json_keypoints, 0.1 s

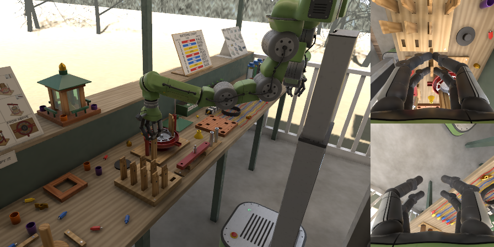R 112 -583 202, 0 0 -100, 72 69 0, 35, tips 18 -26 147, 18 26 147, -18 26 147, -18 -26 147. L 493 469 204, 1 1 -100, 100 0 1, 0, tips 18 6 146, 18 -7 146, -18 -10 147, -18 9 147. Base. Camera -179 1259 785, 48 -76 -44, -83 -55 5
{"right": {"points": [111.8, -582.8, 322.2, 91.9, -602.2, 202.3, 131.9, -563.7, 202.2], "thumb": [18.4, -25.8, 146.5], "index": [18.4, 25.7, 146.8], "middle": [-18.4, 25.7, 146.8], "ring": [-18.4, -25.8, 146.7]}, "left": {"points": [491.4, 468.0, 323.7, 502.5, 468.6, 203.9, 482.5, 468.7, 203.7], "thumb": [18.4, 6.1, 145.7], "index": [18.4, -6.7, 145.7], "middle": [-18.4, -9.6, 147.2], "ring": [-18.4, 9.1, 147.4]}, "base": [0.0, 0.0, 0.000]}

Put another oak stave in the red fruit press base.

{"right": {"points": [112.2, -583.0, 322.1, 92.1, -602.5, 202.1, 132.3, -563.8, 202.0], "thumb": [18.4, -26.4, 146.5], "index": [18.4, 26.0, 146.9], "middle": [-18.4, 26.0, 146.9], "ring": [-18.4, -26.3, 146.9]}, "left": {"points": [503.4, 420.5, 338.1, 513.8, 420.7, 218.2, 493.8, 420.8, 218.1], "thumb": [18.4, 5.1, 144.7], "index": [18.4, -3.6, 144.5], "middle": [-18.4, -1.8, 144.1], "ring": [-18.4, 1.6, 144.1]}, "base": [0.0, -0.1, 0.000]}
